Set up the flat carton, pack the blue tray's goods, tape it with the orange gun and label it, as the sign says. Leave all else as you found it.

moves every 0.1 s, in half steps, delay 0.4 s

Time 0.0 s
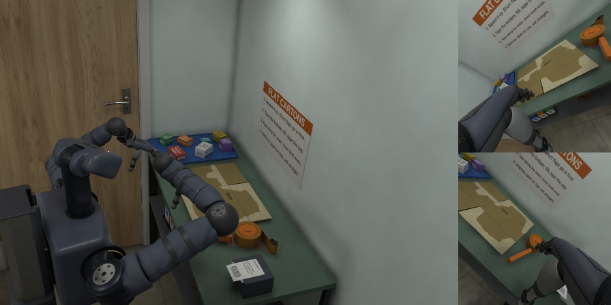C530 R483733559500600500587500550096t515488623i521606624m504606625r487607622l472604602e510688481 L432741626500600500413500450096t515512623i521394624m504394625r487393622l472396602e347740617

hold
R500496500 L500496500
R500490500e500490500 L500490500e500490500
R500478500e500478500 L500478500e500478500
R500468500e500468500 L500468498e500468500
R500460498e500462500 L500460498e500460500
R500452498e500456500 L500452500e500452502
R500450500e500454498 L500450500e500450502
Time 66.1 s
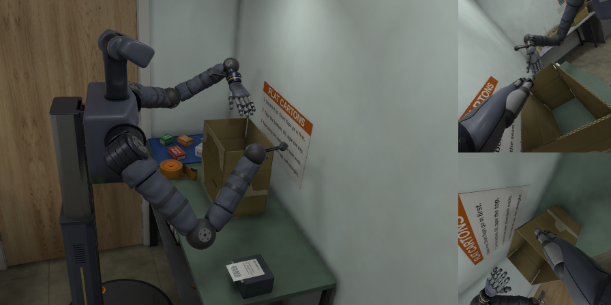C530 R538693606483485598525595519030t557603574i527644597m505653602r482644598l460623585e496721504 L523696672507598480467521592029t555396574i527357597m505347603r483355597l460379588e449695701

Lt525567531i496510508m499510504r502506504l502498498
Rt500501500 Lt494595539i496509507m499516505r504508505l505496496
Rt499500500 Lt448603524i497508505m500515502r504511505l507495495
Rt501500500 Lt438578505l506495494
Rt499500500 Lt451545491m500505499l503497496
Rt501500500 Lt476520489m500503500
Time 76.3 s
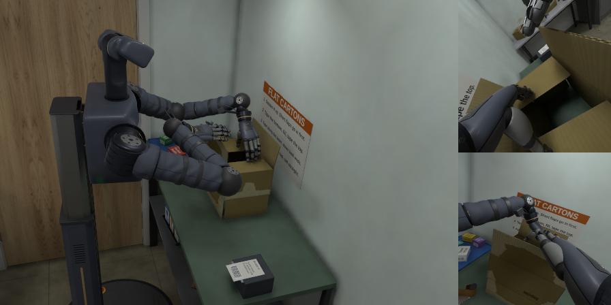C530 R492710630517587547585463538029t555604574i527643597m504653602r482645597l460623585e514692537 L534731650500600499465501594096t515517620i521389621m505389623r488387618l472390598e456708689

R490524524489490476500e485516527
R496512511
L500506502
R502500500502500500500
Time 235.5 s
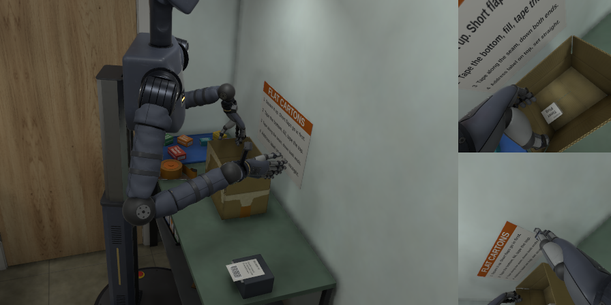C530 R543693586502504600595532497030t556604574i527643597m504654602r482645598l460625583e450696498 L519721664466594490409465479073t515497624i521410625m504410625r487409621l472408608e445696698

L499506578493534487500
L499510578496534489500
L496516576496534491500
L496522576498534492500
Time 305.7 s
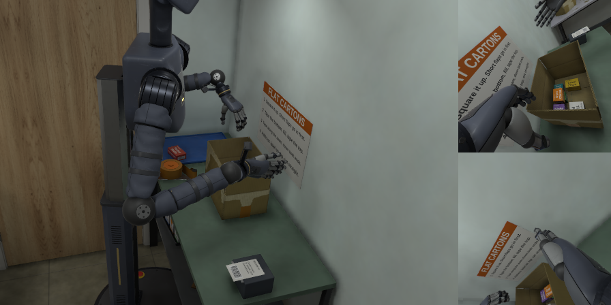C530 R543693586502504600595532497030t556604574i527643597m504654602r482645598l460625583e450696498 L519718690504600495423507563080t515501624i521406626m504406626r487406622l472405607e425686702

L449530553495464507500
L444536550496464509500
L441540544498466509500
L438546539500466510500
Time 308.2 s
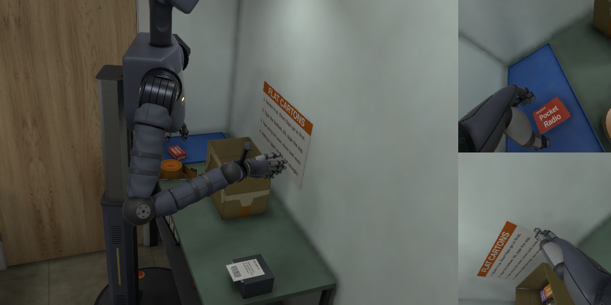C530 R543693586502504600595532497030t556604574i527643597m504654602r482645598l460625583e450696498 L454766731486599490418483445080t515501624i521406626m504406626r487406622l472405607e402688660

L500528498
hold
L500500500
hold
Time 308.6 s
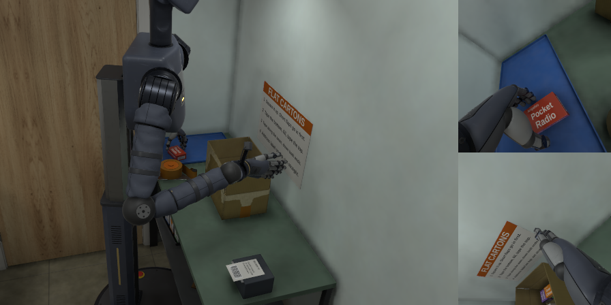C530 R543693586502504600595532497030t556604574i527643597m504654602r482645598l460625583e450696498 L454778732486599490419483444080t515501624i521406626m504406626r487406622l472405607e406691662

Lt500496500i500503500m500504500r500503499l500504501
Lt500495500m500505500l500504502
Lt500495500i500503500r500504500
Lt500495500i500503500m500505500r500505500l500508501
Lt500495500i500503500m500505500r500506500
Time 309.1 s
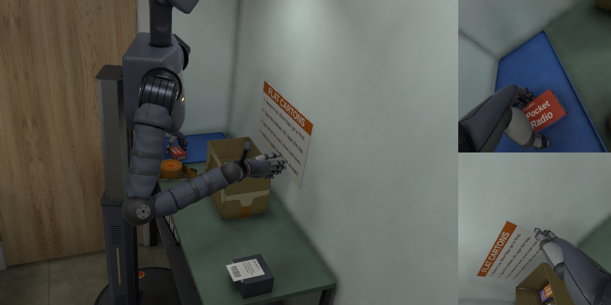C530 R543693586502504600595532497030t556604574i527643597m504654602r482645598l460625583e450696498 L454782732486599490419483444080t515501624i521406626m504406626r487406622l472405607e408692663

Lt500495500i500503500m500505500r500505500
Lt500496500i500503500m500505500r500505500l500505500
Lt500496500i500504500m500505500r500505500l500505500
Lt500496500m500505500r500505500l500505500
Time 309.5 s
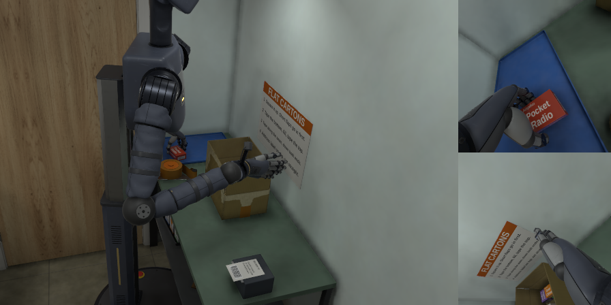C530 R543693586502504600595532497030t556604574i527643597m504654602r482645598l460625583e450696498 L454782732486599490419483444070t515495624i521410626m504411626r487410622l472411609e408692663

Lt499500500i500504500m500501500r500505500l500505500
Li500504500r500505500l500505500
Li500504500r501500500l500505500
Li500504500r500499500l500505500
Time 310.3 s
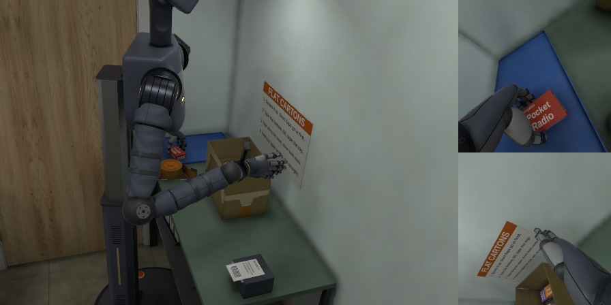C530 R543693586502504600595532497030t556604574i527643597m504654602r482645598l460625583e450696498 L454781732486599490419483444058t515492624i521418626m504418626r487421622l472425609e408692663

Lt501484499i500507499m500504499
L500498500t501484499i500510499m500506499l500501500
L500486500t500485499r500502500l500502500e498500492
L500472500
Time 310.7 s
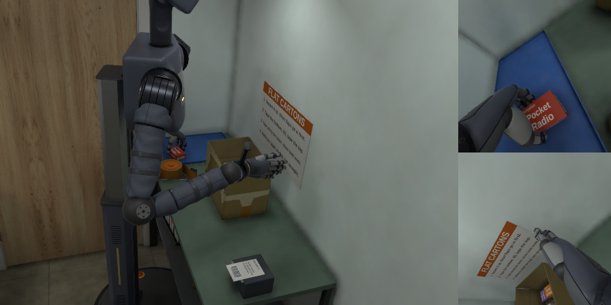C530 R543693586502504600595532497030t556604574i527643597m504654602r482645598l460625583e450696498 L454781732486599490419483444057t515491624i521419626m504419626r487420622l472424609e408692663

L500458500
L498448500
L500436500
L500432500
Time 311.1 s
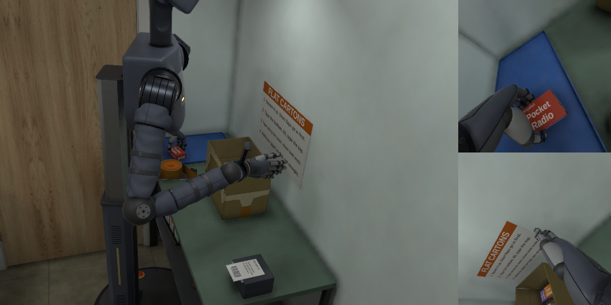C530 R543693587502504600595532497030t556604574i527643597m504654602r482645598l460625583e450696498 L454780732486599490419483444054t516489624i521419625m504419625r487420622l472423609e408692662

L500456500
hold
hold
L500500500
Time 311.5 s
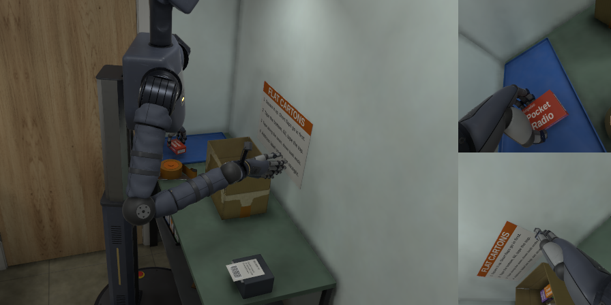C530 R543693586502504600595532497030t556604574i527643597m504654602r482645598l460625583e450696498 L454770732486599490419483444054t515489624i521420625m504420625r487420622l472424609e404689661

L506494497500504500500
L528474488495516497500
L553452478492528491500
L566440471490534490500e494490530
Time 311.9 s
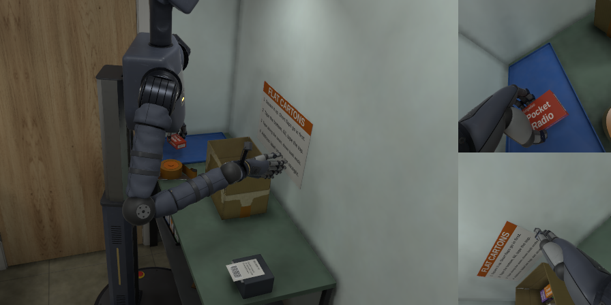C530 R543693586502504600595532497030t556604574i527643597m504654602r482645598l460625583e450696498 L454764732486599490419483444054t515489624i521420625m504420625r487420622l472424609e401687660

L568440471490534490500
L570440472489534488500
L568440471488536488500
L568440471488536490500
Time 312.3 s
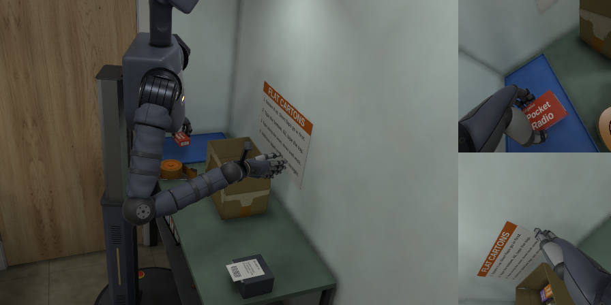C530 R543693586502504600595532497030t556604574i527643597m504654602r482645598l460625583e450696498 L461757728488599489411484457054t515489624i521420625m504420625r487420622l472424609e400686663

L568440472490534490500
L568440472489534488500
L568440471489534488500
L566442465492536489500
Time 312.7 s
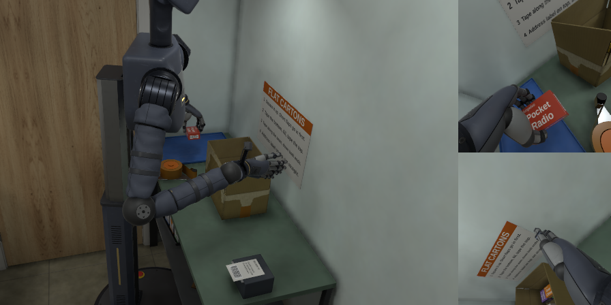C530 R543693586502504600595532497030t556604574i527643597m504654602r482645598l460625583e450696498 L476744722492598483402489483054t515489624i521420625m504420625r487420622l472424609e400684672

L565446459492536491500
L562452453495536493500
L561456445497536493500
L557462436501536494500
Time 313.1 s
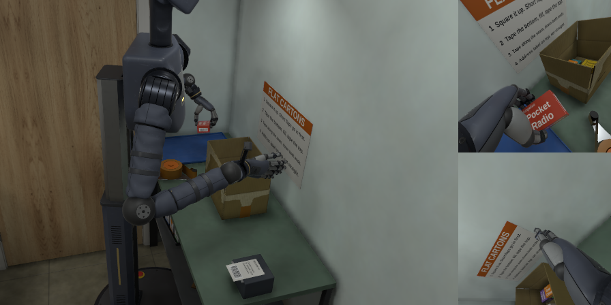C530 R543693586502504600595532497030t556604574i527643597m504654602r482645598l460625583e450696498 L491731715495597478400497509054t515489624i521420625m504420625r487420622l472424609e405683684

L553468428503538495500
L550474421505536495500
L544480414507536497500e552508528
L541486408512536498500e556510526
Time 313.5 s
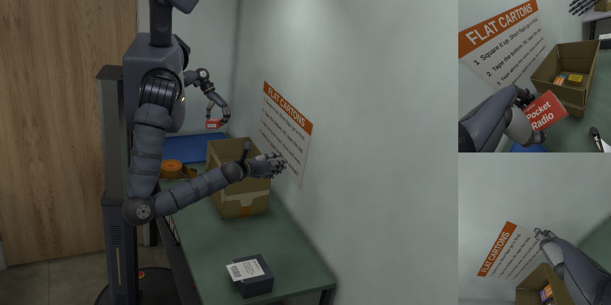C530 R543693587502504600595532497030t556604574i527643597m504654602r482645598l460625583e450696498 L504721704494597477407503536054t515489624i521420625m504420625r487420622l472424609e413683695

L538490403514534497500
L536492401514534497500t499485498i499509499r501503499
L533494400514534497500
L533494400514534497500e594518510
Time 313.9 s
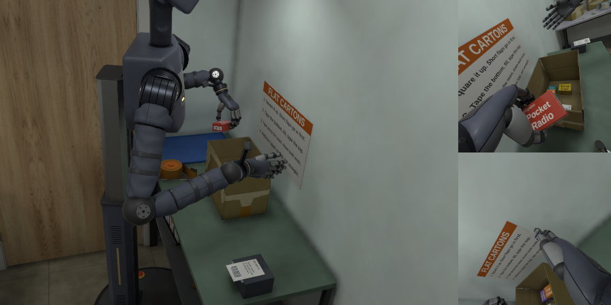C530 R543693586502504600595532497030t556604574i527643597m504654602r482645598l460625583e450696498 L515716687491598484421502561054t515489624i521420625m504420625r487420622l472424609e423684703

L533496400514534497500e605526494
L533500400514534497500e610530477
L534510402514534497500e605532461
L529536411512530498500e582532449
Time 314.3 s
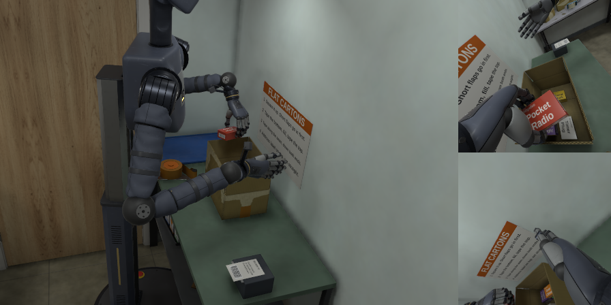C530 R543693586502504600595532497030t556604574i527643597m504654602r482645598l460625583e450696498 L522715666490599498439495579054t515489624i521420625m504420625r488421621l472424609e439686709

L524562424510526498500
L513586453506516499500
L504602479502508500500
L499608494
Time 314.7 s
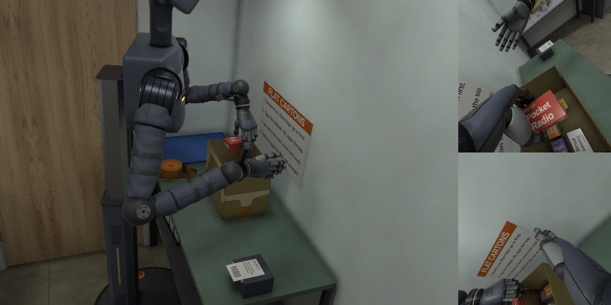C530 R543693586502504600595532497030t556604574i527643597m504654602r482645598l460625583e450696498 L530717646493599512461486591054t515489624i521420625m504420625r488421621l472424609e462692705

L499608496
L504604487r500502500
L506594478e490520461
L504574481500500498500
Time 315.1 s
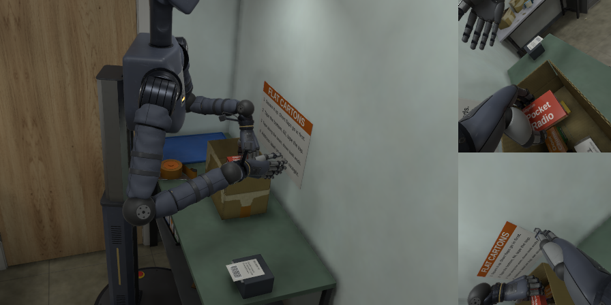C530 R543693586502504600595532497030t556604574i527643597m504654602r482645598l460625583e450696498 L533736637494598517471482594054t515489624i521420625m504420625r488421621l472424609e468697696

L502558491
L500550498
L500542502
L500524500
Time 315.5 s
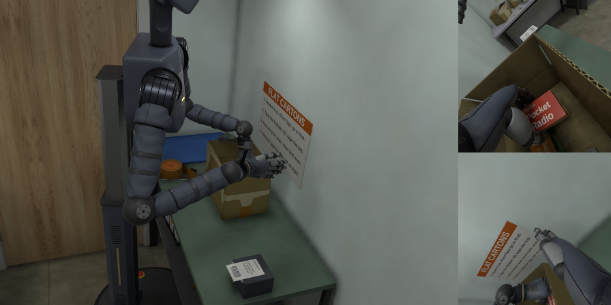C530 R543693586502504600595532497030t556604574i527643597m504654602r482645598l460625583e450696498 L534758634494598517470482594054t515489624i521420625m504420625r488420621l472424609e465700690

hold
L500500498
hold
Lt500488499i500507499m501504499r500501500
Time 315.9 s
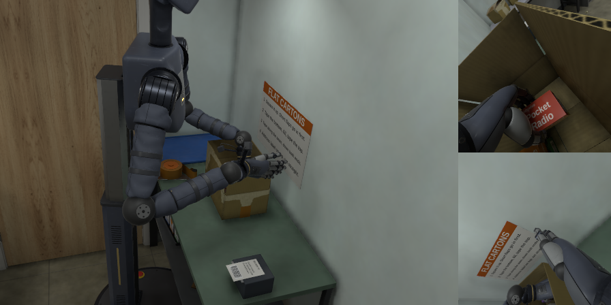C530 R543693587502504600595532497030t556604574i527643597m504654602r482645598l460625583e450696498 L534768633495598517470482594054t515489624i521420625m504420625r488420621l472424609e465702687

Lt500496500i500502500m500501500
L500498502t500501500i500499500m500499500r500499500l500499500
Lt500502500i500498500m500498500r500498500l500497500
Lt500503500i500497500m500497500r500496500l500496500
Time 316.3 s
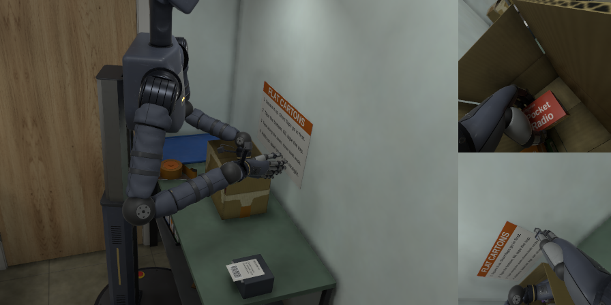C530 R543693586502504600595532497030t556604574i527643597m504654602r482645598l460625583e450696498 L534768633495598517470483594054t515489624i521420625m504420625r488420621l472424609e465702686

Lt500504500i500496500m500496500r500495500l500495500
Lt500504500i500495500m500494500r500493500l501490500
Lt500502500i500496500r500495500
hold
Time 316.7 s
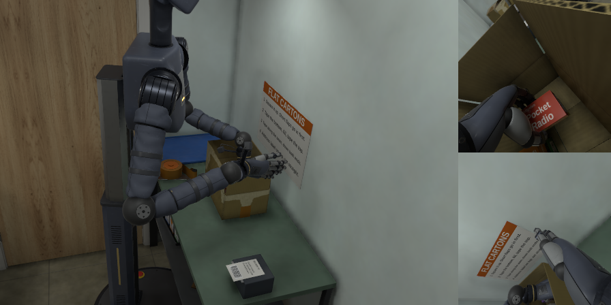C530 R543693586502504600595532497030t556604574i527643597m504654602r482645598l460625583e450696498 L534768633495598517470483594059t515492624i521418625m504418625r488419621l472422609e465702686

hold
Ll500498500
hold
L500494500
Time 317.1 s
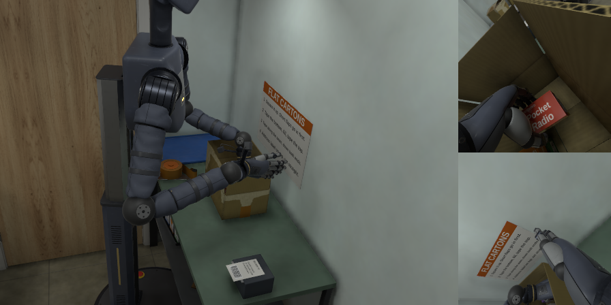C530 R543693586502504600595532497030t556604574i527643597m504654602r482645598l460625583e450696498 L534768633495598517470483594068t515495624i521413625m504412625r488412621l473411609e465702687

L500470500
L498444502
L496426511
L494418520
L495430515
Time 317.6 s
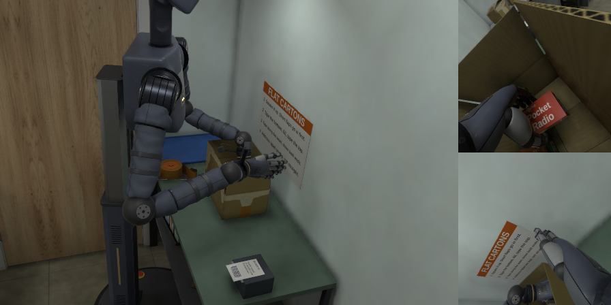C530 R543693586502504600595532497030t556604574i527643597m504654602r482645598l460625583e450696498 L534767633495598517470483594068t515495624i521413625m504412625r488412621l473411609e465702687

L498444509
L499432504e508494511
L499410504e516492511
L498398502e525488513
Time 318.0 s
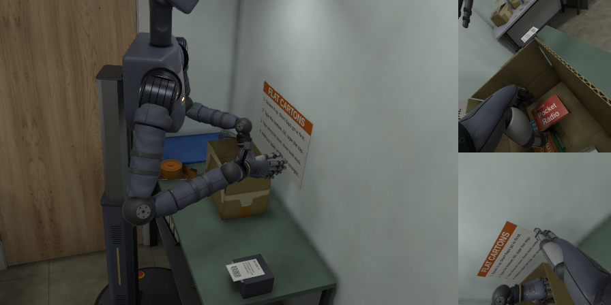C530 R543693586502504600595532497030t556604574i527643597m504654602r482645598l460625583e450696498 L533751636495599517470483594068t515495624i521413625m504412625r488412621l473411609e464699692

L498398502e535488512
R500498500501500504500 L499402506e535486512
R502492498502500510500 L501410514496502501500e531484514
R504482497504500520500 L500426531492504500500e513480526
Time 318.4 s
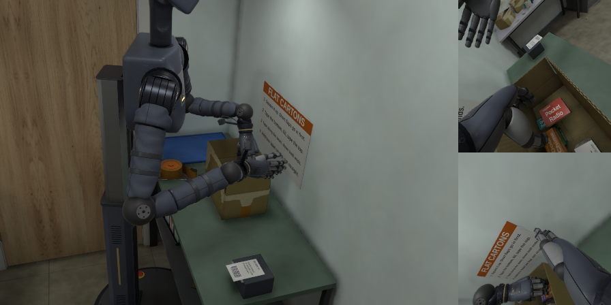C530 R543693586502504600595532497030t556604574i527643597m504654602r482645598l460625583e450696498 L533734637495599516470483594068t515495624i521413625m504412625r488412621l473411609e466697695

R505476495506500529500 L497440545487506498500e495476536
R505470495508500533500 L494446554487508498500e485474540
R506470497509500535500 L495448556487508498500
R507470495507500535500 L497448556485508499500
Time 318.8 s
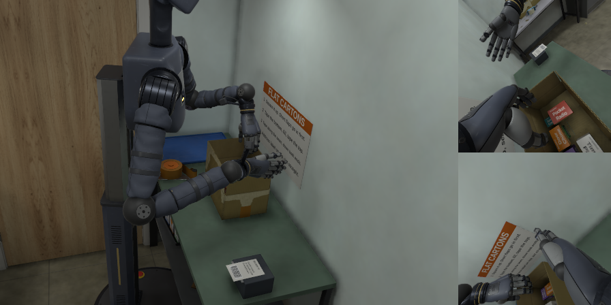C530 R543692586502503600593537497030t556604574i527643597m504654602r482645598l460625583e451696498 L532714639496599515471485595068t515495624i521413625m504412625r488412621l473411609e473694698

R507470493507498535500 L498448553485508497500
R507472493509498535500 L498448553487508496500
R507472495508500533500 L496448554487508498500
R505470495507500533500 L494448554487508498500
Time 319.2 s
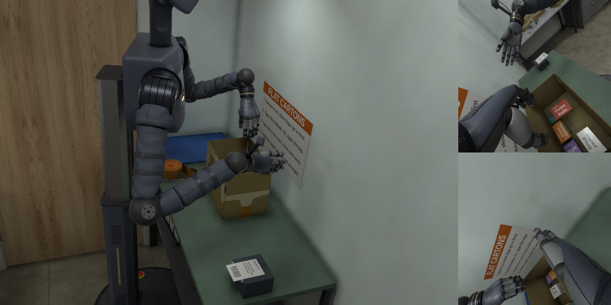C530 R544686585502497600581559500030t556604574i527643597m504654602r482645598l460625583e455697499 L531702650498600505476495597068t515495624i521413625m504412625r488412621l473411609e470689707

R505470495507500535500 L494448554485508499500e491470528
R505470495509500535500 L496446554485508499500e490460534
R507472495508498533500 L498446553487508498500e492462532
R507472495507498533500 L496448554487508498500e488456533
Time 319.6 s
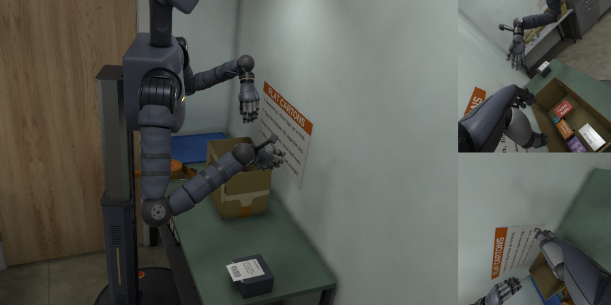C530 R546679584503492600563578504030t556604574i527643597m504654602r482645598l460625583e463696498 L531690661501600494482506598068t515495624i521413625m504412625r488412621l473411609e467683713

R505474495506500531500 L497452549487506498500e490458531
R501482496506500519500 L498470531
L498490511498502500500
hold
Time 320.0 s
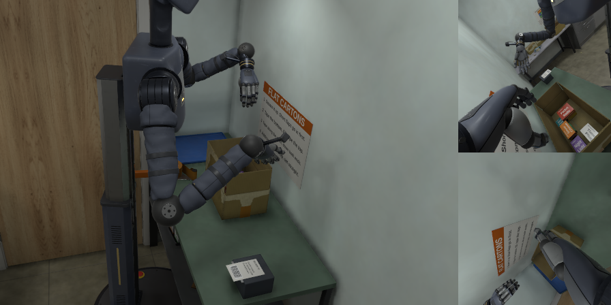C530 R547673582505488599540591509030t556604574i527643597m504654602r482645598l460625583e471694496 L530679673502599484489516598068t515495624i521413625m504412625r488412621l473411609e465676720

R500500500500500500500
hold
hold
R500500500
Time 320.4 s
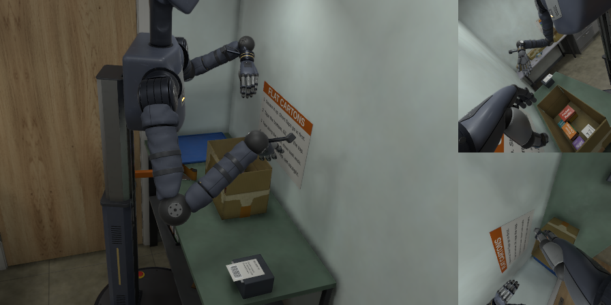C530 R547670582507486599529595512030t556604574i527643597m504654602r482645598l460625583e476693496 L529673678502598479491521597068t515495624i521413625m504412625r488412621l473411609e464670724

hold
B500500503
B500500512
B500500526
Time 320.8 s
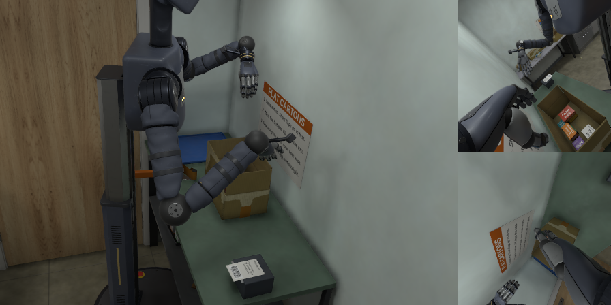C530 R547670582507486599529595512030t556604574i527643597m504654602r482645598l460625583e476693496 L530673678502598479491521597068t515495624i521413625m504412625r488412621l473411609e464670724

R501500504 L498500502 B500500541
B500500552
L497500505 B500500561
B500500568
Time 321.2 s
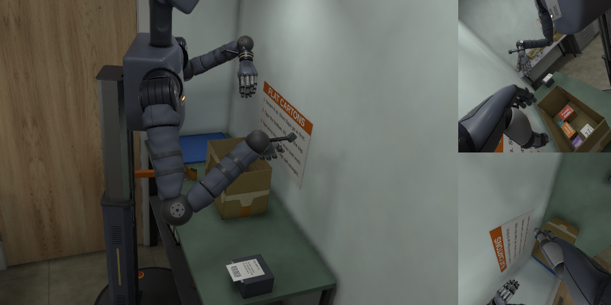C530 R548670584505486599529595512030t556604574i527643597m504654602r482645598l460625583e478693496 L528673679502598480489521597068t515495624i521413625m504412625r488412621l473411609e462670724

R498498500 L498500500 B500500573
R498500500500498500500 B500500575
R498500500 B500500575
B500500572
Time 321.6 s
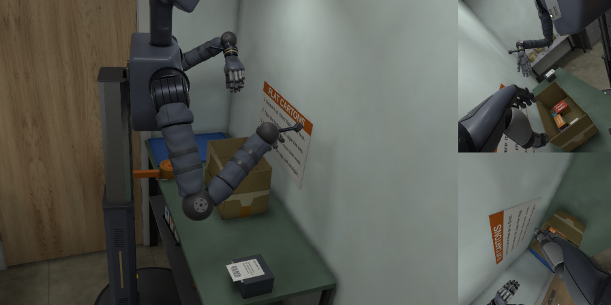C530 R549670602489486598526595517030t556604574i527643597m504654602r482645598l460625583e492693503 L513673693505598480473521594068t515495624i521413625m504412625r488412621l473411609e443670726

B500500565
B500500557
B500500546
B500500535
